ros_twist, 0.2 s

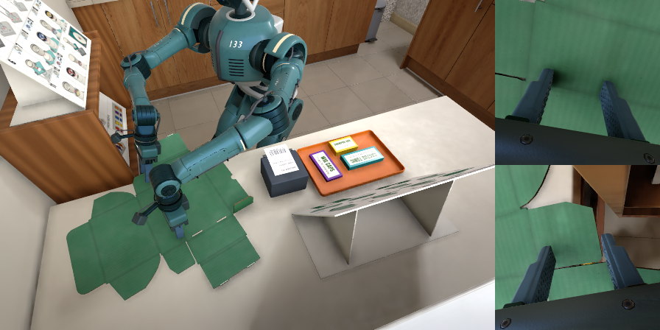R 578 50 17, 41 8 -91, -26 -94 -20, 50. L 633 280 16, 14 -4 -99, -27 -96 0, 50. Base. Camera 727 688 717, -44 -45 -78, -67 74 -4

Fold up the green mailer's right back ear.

right_twist: {linear: {x: 0.007, y: 0.022, z: 0.006}, angular: {x: -0.02, y: 0.01, z: 0.00}}
right_gripper: {position: 0.050}
left_twist: {linear: {x: 0.000, y: 0.000, z: 0.000}, angular: {x: 0.00, y: 0.00, z: 0.00}}
left_gripper: {position: 0.050}
cmd_vel: {linear: {x: 0.000, y: 0.000}, angular: {z: 0.00}}
